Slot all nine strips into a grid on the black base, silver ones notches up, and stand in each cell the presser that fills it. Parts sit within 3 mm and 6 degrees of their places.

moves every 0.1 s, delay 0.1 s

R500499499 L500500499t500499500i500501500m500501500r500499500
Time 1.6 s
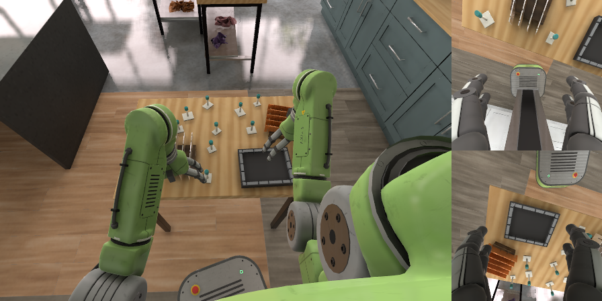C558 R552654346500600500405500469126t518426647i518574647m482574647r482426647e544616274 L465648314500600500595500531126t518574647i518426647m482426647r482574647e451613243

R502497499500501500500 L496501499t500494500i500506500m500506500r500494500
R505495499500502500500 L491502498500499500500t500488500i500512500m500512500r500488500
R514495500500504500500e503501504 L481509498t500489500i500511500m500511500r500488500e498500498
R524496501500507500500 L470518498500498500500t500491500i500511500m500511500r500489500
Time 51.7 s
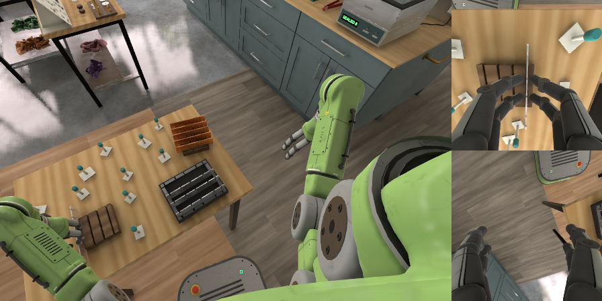C558 R570658347500600500401500487126t518426647i518574647m482574647r482426647e548619277 L375692285500600500413500450010t519513646i518487646m482487647r482513646e434644238

hold
hold
L500500499
L501500499
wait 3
L501503500500499500500
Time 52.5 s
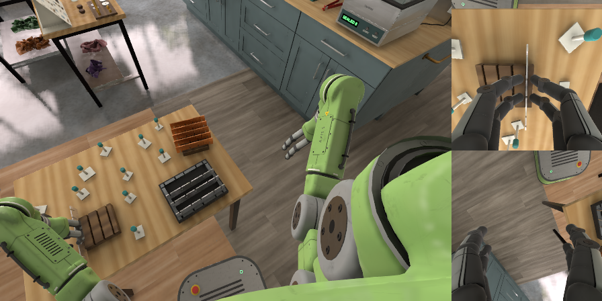C558 R570658347500600500401500487126t518426647i518574647m482574647r482426647e548619277 L375692285500600500413500450010t519513646i518487646m482487647r482513646e435644238

L501506500
L500510500
L500511500
L500511499
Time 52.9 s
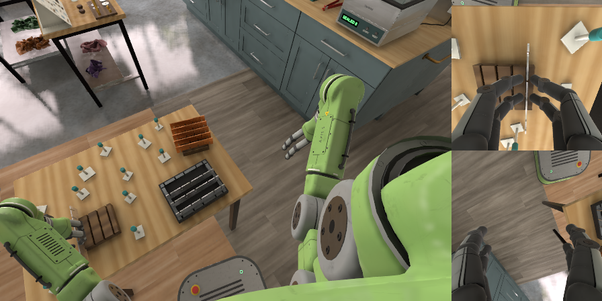C558 R570658347500600500401500487126t518426647i518574647m482574647r482426647e548619277 L375696285500600500414500450010t519513646i518487646m482487647r482513646e435644238

L501508499t500498500i500502500m500503500r500498500
L500505499t500496500i500504500m500505500r500496500
Lt500496500m500505500r500495500
L500501499t500496500i500504500m500506500r500495500
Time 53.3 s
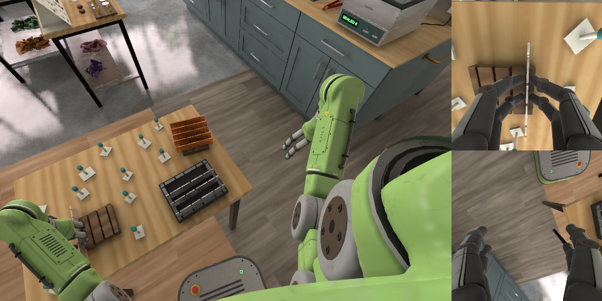C558 R570658347500600500401500487126t518426647i518574647m482574647r482426647e548619277 L375699285500600500414500450004t519509646i518490646m482491647r482510646e435645238

Lt500496500i500504500m500505500r500495500
Lt500501500i500504500m500501499r500499500
Lt500499499i500501499m500504498r500498499
L501499499t500489495i500514493m500518491r500484492
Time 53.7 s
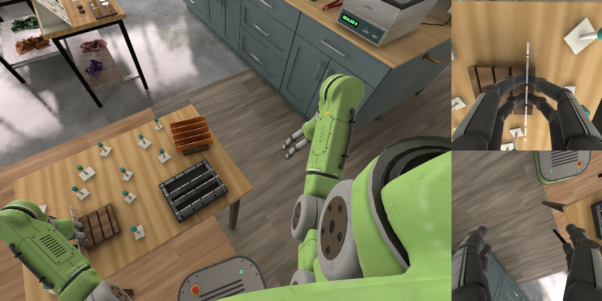C558 R570658348500600500401500487126t518426647i518574647m482574647r482426647e548619278 L375699285500600500414500450001t519509647i518492647m482492647r482509647e435645238

L501494499t500479489i500527484m500530483r500471483
L500487499t500474484i500534476m500537474r500463474
L500476499i500534477r500464475
L501468500t500476485
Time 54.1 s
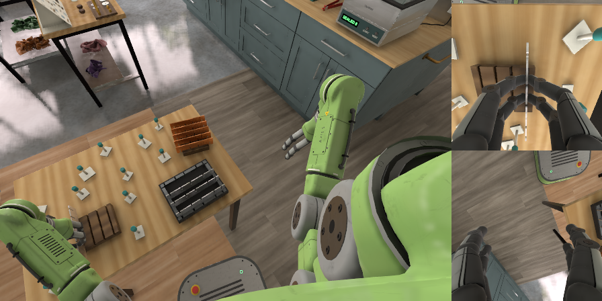C558 R570658347500600500401500487126t518426647i518574647m482574647r482426647e548619277 L375694285500600500414500450000t519506645i518494645m482494646r482506646e435644238

L505469504500503500500r500465476
L512476509500507500500
L523484518500513500500
L534489527500519500500
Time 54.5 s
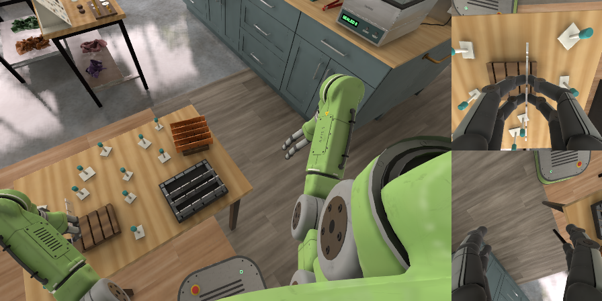C558 R570658348500600500401500487126t518426647i518574647m482574647r482426647e548619278 L382684290500600500408500461000t519506645i518494645m482494646r482506646e435642239

L543493534500525499500
L549494537500528499500
L551495539500529500500
L551497539500528500500
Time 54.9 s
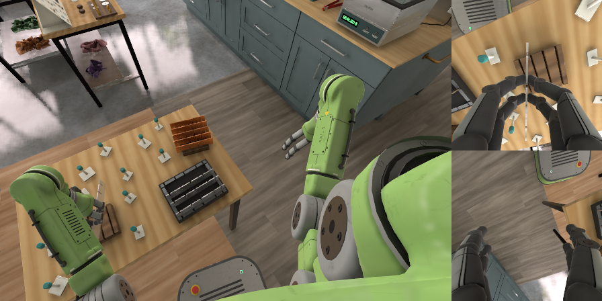C558 R570658347500600500401500487126t518426647i518574647m482574647r482426647e548619277 L401681305499600499400499499000t519506645i518494645m482494646r482506646e439641241

L550498539501528499500
L550498539501529499500
L550498539501529499500
L550499539501529499500
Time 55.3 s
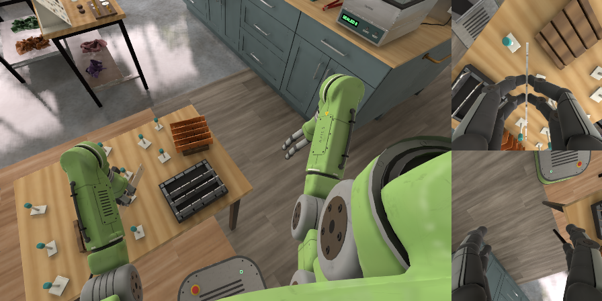C558 R570658347500600500401500487126t518426647i518574647m482574647r482426647e548619277 L422681321499600499408500538000t519506645i518494645m482494646r482506646e442639249

L549501538501528499500
L548501537501527499500
L543502534501525499500
L538502531501522499500
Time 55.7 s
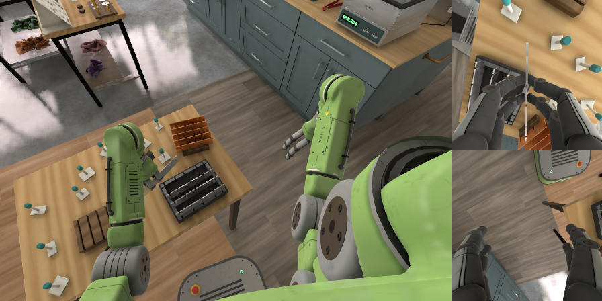C558 R570658347500600500401500487126t518426647i518574647m482574647r482426647e548619277 L438682334500600499425500566000t519506645i518494645m482494646r482506646e445637259

L532503525501519499500
L527503521501516499500
L520506515501512499500
L513508511502508500500
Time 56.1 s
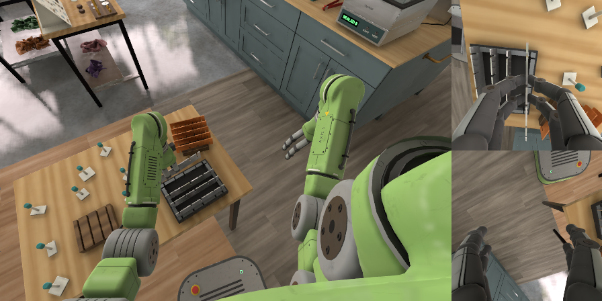C558 R569658347500600500401500487126t518426647i518574647m482574647r482426647e548619277 L450684343500600499442501582000t519506645i518494645m482494646r482506646e449634267

L506509505
L502508501501501499500
hold
hold
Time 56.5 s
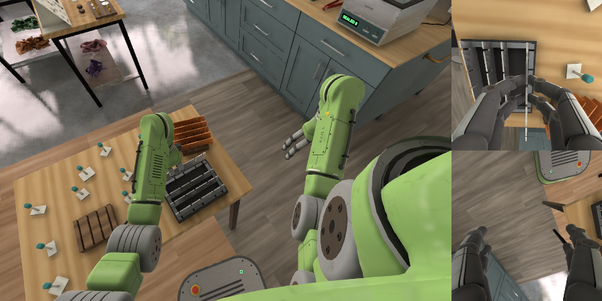C558 R570658347500600500401500487126t518426647i518574647m482574647r482426647e548619277 L452687345500600500445500584000t519506645i518494645m482494646r482506646e449634268

hold
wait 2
L498499498
hold
hold
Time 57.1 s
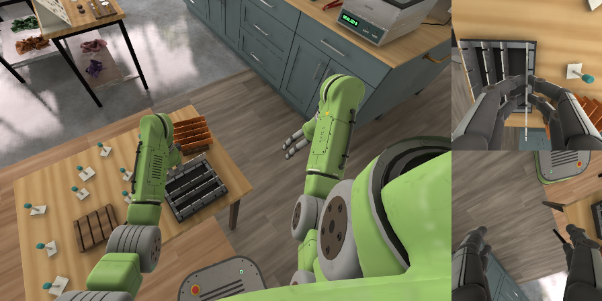C558 R570658347500600500401500487126t518426647i518574647m482574647r482426647e548619277 L452687344500600500445500584000t519506645i518494645m482494646r482506646e449635268

hold
L500503499501501500500
L500507499
L500512498501501499500
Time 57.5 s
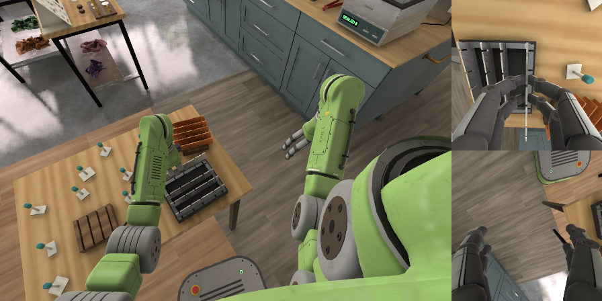C558 R570658347500600500401500487126t518426647i518574647m482574647r482426647e548619277 L452689344500600501446500584000t519506645i518494645m482494646r482506646e449635267

L500515498501501498500
L499516498
L499513499501500499500
L499509499
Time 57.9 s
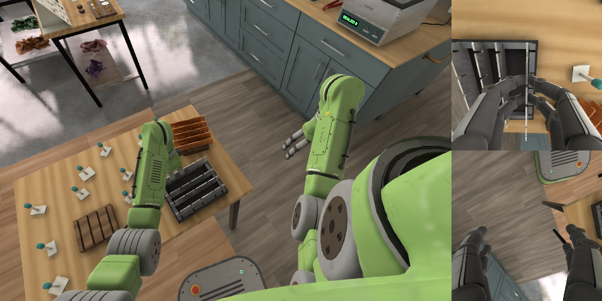C558 R570658347500600500401500487126t518426647i518574647m482574647r482426647e548619277 L452696344502600501446500584000t519506645i518494645m482494646r482506646e449637266

L499506499
L499503498t500477486m500536475r500465475
L498501498501500500500
L498501498
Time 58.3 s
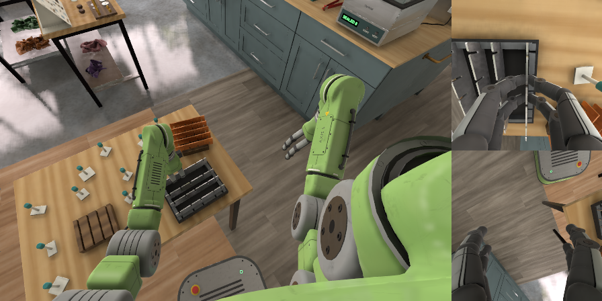C558 R570658347500600500401500487126t518426647i518574647m482574647r482426647e548619277 L451697344502600502446500584000t519506645i518494645m482494646r482506646e449637266

L499501499
L500502499499500501500
L501502500499500502500
L501502500499500502500
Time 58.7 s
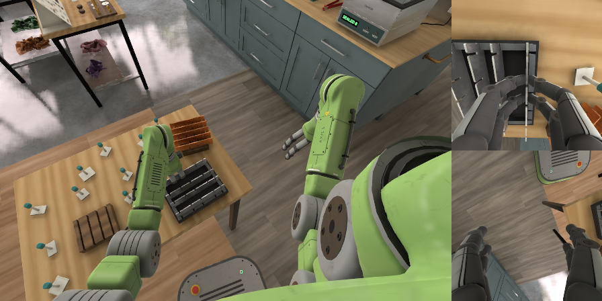C558 R570658347500600500401500487126t518426647i518574647m482574647r482426647e548619277 L451698344501600501446499584000t519506645i518494645m482494646r482506646e449637266

hold
L500500499500500501500
hold
hold
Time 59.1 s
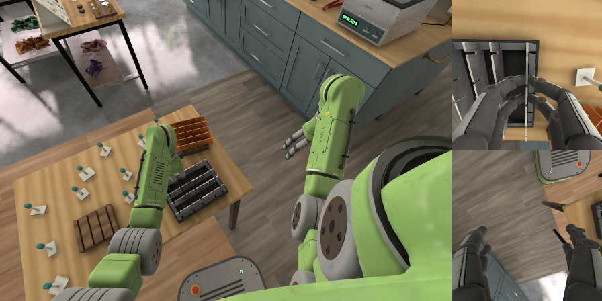C558 R570658347500600500401500487126t518426647i518574647m482574647r482426647e548619277 L452699344499600500446499584000t519506645i518494645m482494646r482506646e449637267

hold
L500503499
L500506499t500482490i500526484m500528483r500472482
L500505499t500494497i500510495m500510495r500490495
L499502499t500501500i500499500m500499500r500501500
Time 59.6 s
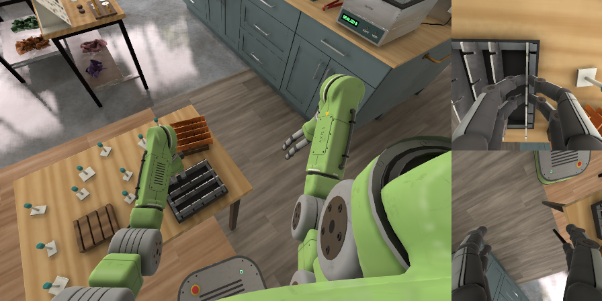C558 R570658347500600500401500487126t518426647i518574647m482574647r482426647e548619277 L452700344499600501446499584000t519506646i518493646m482494646r482507646e449637267

L499501499t500501500m500499500r500501500
Lt500501500i500499500m500499500r500501500
Lt500502500i500498500m500498500r500501500
Lt500503500i500498500m500498500r500502500
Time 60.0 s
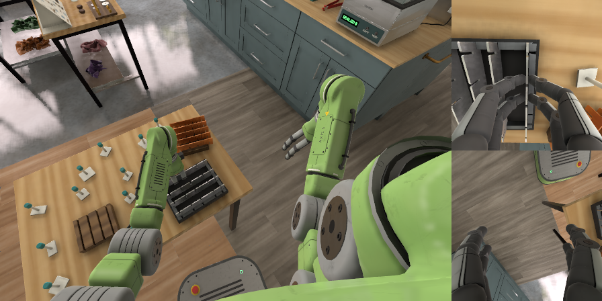C558 R569658347500600500401500487126t518426647i518574647m482574647r482426647e548619277 L452701344499600501446499584002t519509646i518491646m482491647r482509646e449637267

Li500498500
L500498499t500501500m500497500r500502500
L500493499t500501500i500499500r500502500
L500486499t500502500i500498500m500497500r500502500
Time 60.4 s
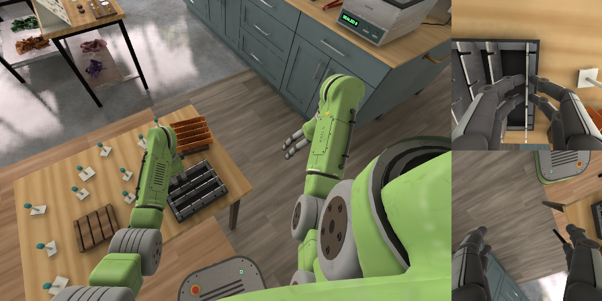C558 R570658347500600500401500487126t518426647i518574647m482574647r482426647e548619277 L452701344499600501446499584006t519511646i518489646m482489647r482511646e449637267

L499473498r500502500
L498462497500499500500
L492459487499492500500i500499501
L486464477499485499500
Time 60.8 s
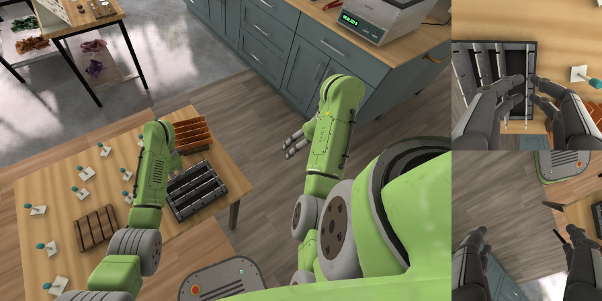C558 R570658347500600500401500487126t518426647i518574647m482574647r482426647e548619277 L451689344499600501445499584010t519513646i518487646m482487647r482513646e449636265

L482476471499482499500
L482487472499482499500t500500501
L484497476499484500500
L488502481499488500500
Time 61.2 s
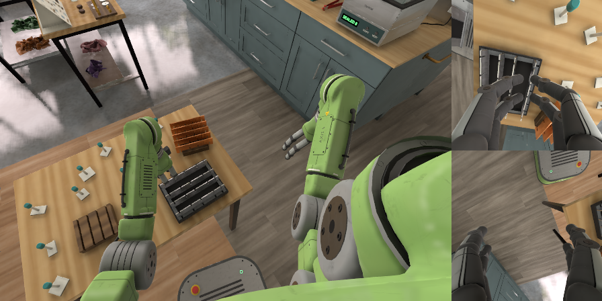C558 R570658347500600500401500487126t518426647i518574647m482574647r482426647e548619277 L444680333500600501427499568011t519513647i518487647m482487647r482513646e447637257

L493505487499492500500
L496505493499496500500
hold
L499501498
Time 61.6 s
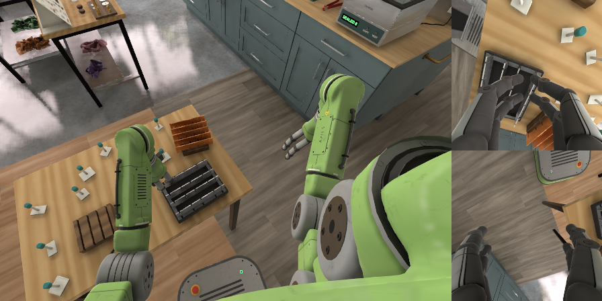C558 R569658347500600500401500487126t518426647i518574647m482574647r482426647e548619277 L442682329500600500420500560011t519513647i518487647m482487647r482513646e446638254

hold
hold
B501501497
B504506488
B509512474
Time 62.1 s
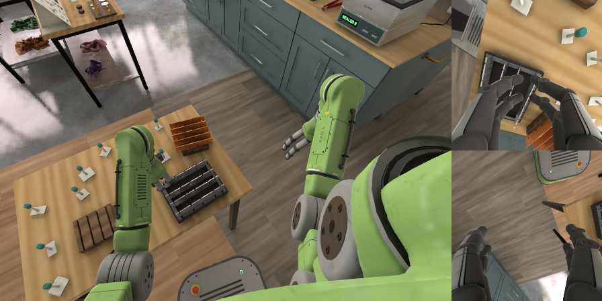C558 R569658348500600500401500487126t518426647i518574647m482574647r482426647e547619278 L441682329500600500420500560011t519513647i518487647m482487647r482513646e446639254

B514518460
B519523448
B523528438
B526532429
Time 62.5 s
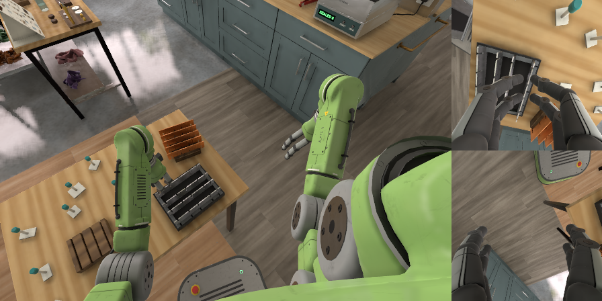C558 R569658348500600500401500487126t518426647i518574647m482574647r482426647e547619278 L441682329500600500420500560011t519513647i518487647m482487647r482513646e446639255

B528534423
B529535420
B529535420
B529534422
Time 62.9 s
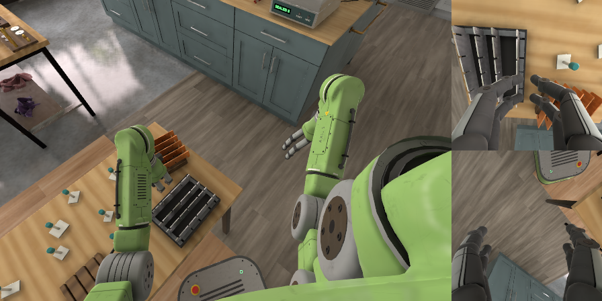C558 R570658348500600500401500487126t518426647i518574647m482574647r482426647e548619278 L442682329500600500420500560011t519513647i518487647m482487647r482513646e447638255

B527532427
B524529435
B519525445
B515519457
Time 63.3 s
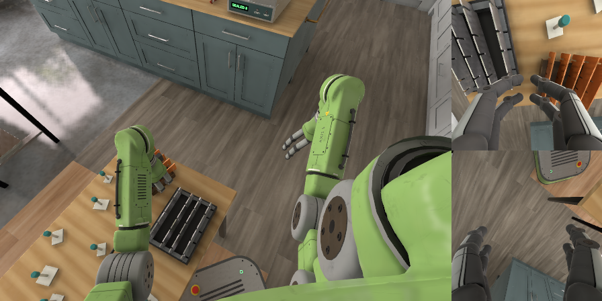C558 R570658347500600500401500487126t518426647i518574647m482574647r482426647e549619277 L442682329500600500420500560011t519513647i518487647m482487647r482513646e448638253

B510513470
B506507484
hold
hold
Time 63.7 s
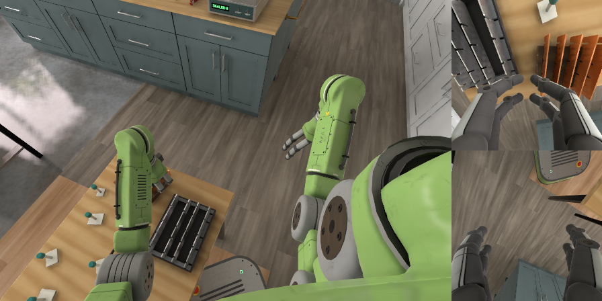C558 R570658347500600500401500487126t518426647i518574647m482574647r482426647e548619277 L442682329500600500420500560011t519513647i518487647m482487647r482513646e447638254

hold
hold
hold
L498500499
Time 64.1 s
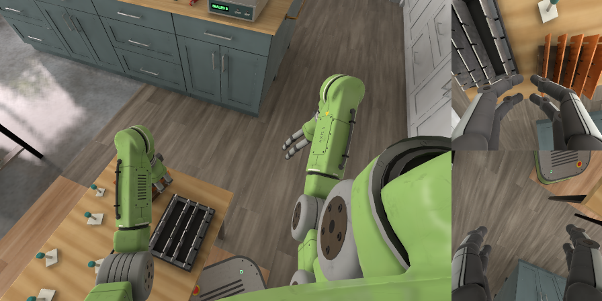C558 R569658347500600500401500487126t518426647i518574647m482574647r482426647e548619277 L441682329500600500420500560011t519513647i518487647m482487647r482513646e446638254

L495500499
L490500499
L481502499
L474505499
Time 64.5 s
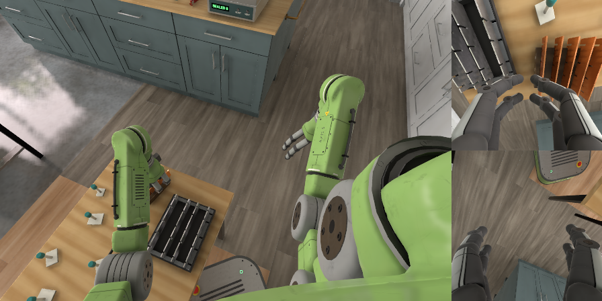C558 R569658347500600500401500487126t518426647i518574647m482574647r482426647e548619277 L436683329500600500420500560011t519513647i518487647m482487647r482513646e445638255

L472511499
L475515499
L483517499500499500500
L490515499
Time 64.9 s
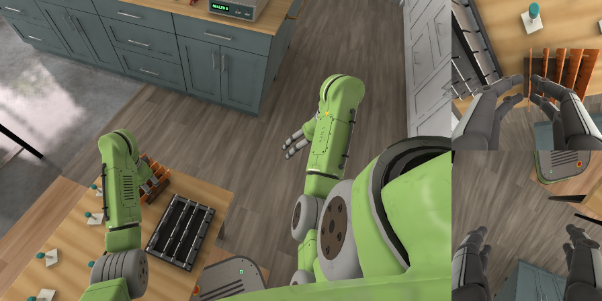C558 R570658347500600500401500487126t518426647i518574647m482574647r482426647e548619277 L428688329501600499420501560011t519513647i518487647m482487647r482513646e443639255

L495512499
L498508498
L500503499
hold
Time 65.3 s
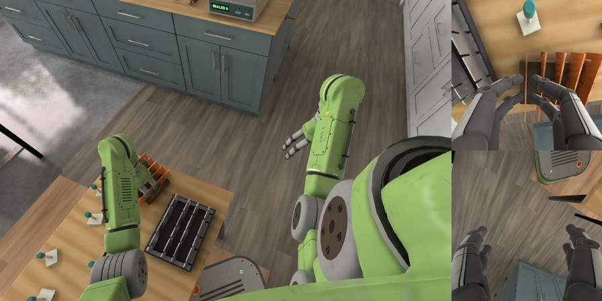C558 R570658347500600500401500487126t518426647i518574647m482574647r482426647e548619277 L427692329501600500420501560011t519513647i518487647m482487647r482513646e442640254

hold
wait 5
L501503499
L502507498
L501510498
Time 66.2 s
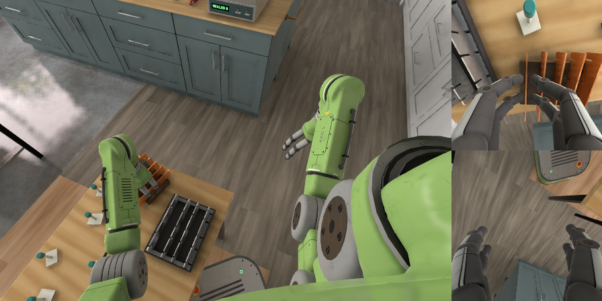C558 R570658347500600500401500487126t518426647i518574647m482574647r482426647e548619277 L427694329501600500420501560011t519513647i518487647m482487647r482513646e443641254

L500511499
L500511499
L500509499t500496500i500504500m500503500r500498500
L499505499t500494500i500506500m500506500r500495500
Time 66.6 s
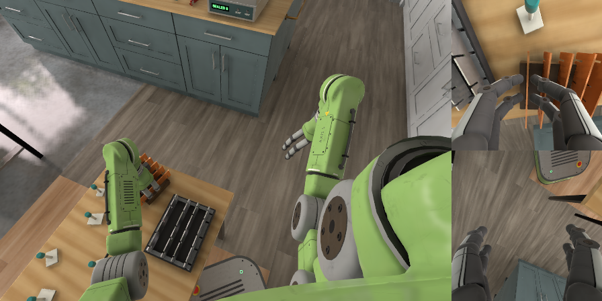C558 R570658347500600500401500487126t518426647i518574647m482574647r482426647e548619277 L427698329500600500420501560010t519513647i518487647m482487647r482513646e443641254

L499502499t500494500i500506500
Lt500494499i500506499m500506499r500495500
L500500499t500499499i500501499m500505499r500495500
Lt500497499i500503499m500503499r500499500
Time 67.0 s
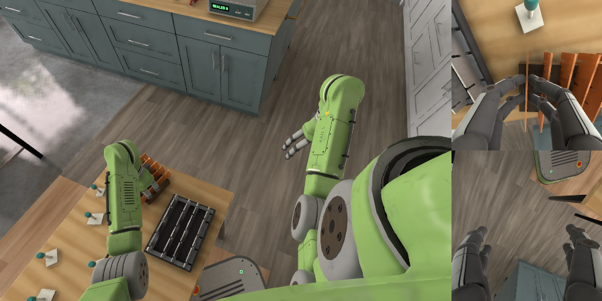C558 R570658347500600500401500487126t518426647i518574647m482574647r482426647e548619277 L427699329500600500420500560001t519508647i518491647m482492647r482508647e443642254

Lt500488494i500517491m500516492r500485492
L500499499t500478488i500530482m500529482r500473482
L500493499t500473483i500537474m500536474r500465475
L500485499m500535476r500466477
L500474499i500536475
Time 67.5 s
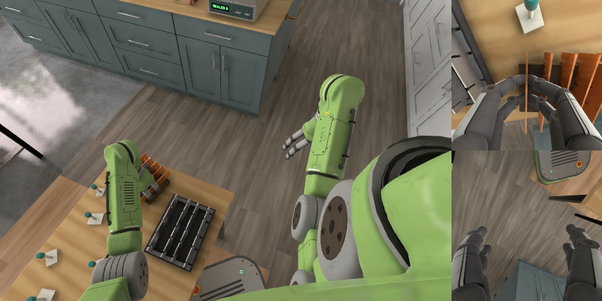C558 R570658347500600500401500487126t518426647i518574647m482574647r482426647e548619277 L427696329500600500420500560000t519506646i518493646m482494646r482506645e443641254

L501466498500499501500
L505468494500493500500
L511476488500484500500
L519484481500473500500
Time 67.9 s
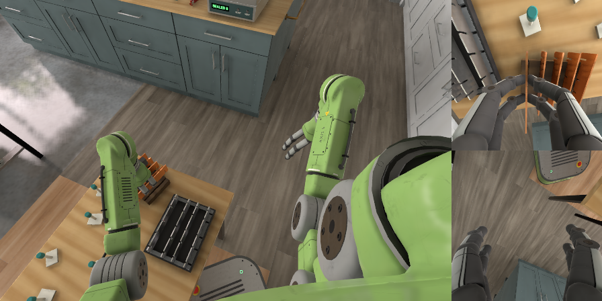C558 R570658347500600500401500487126t518426647i518574647m482574647r482426647e548619277 L429684327500600500414500551000t519505646i518493646m482494646r482506645e443640252

L525489476500465500500
L529494472499460499500
L530496470499458499500
L530498470499458499500
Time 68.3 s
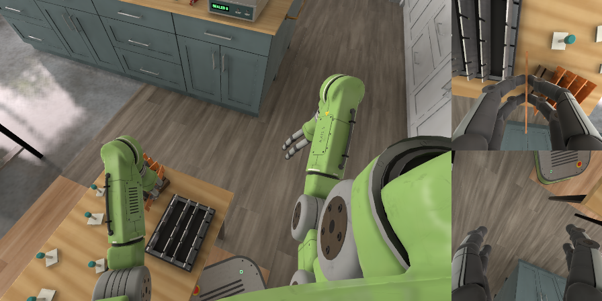C558 R570658347500600500401500487126t518426647i518574647m482574647r482426647e548619277 L439681318500600501400500508000t519505646i518493646m482494646r482506645e447642243

L530499471500458500500e506503474
Re500501500 L530501471499457500500e504499472
L530501470499458499500e502499473
L528502471500460499500e500501475
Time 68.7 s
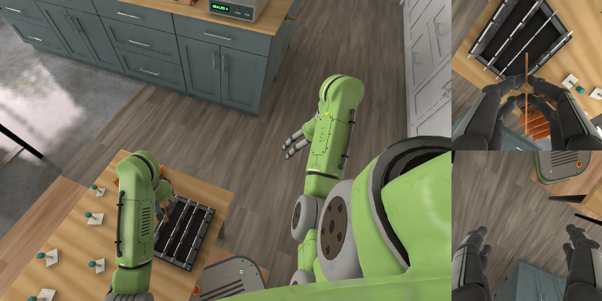C558 R569659347500600500401500487126t518426647i518574647m482574647r482426647e548620277 L451682306499600500413499450000t519505646i518493646m482494646r482506645e448644231

L526503474500463499500e498502478
L523505477500467499500e497502481
L519506481500472499500
L514508485500479499500
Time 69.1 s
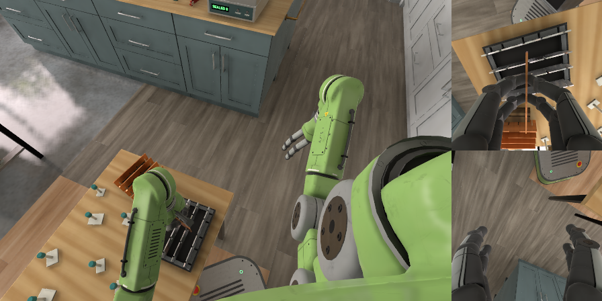C558 R569659348500600500401500487126t518426647i518574647m482574647r482426647e548620278 L461683296499600500447500415000t519505646i518493646m482494646r482506645e447644223

L509510489500486499500
L505511494500493500500
L502509498
hold
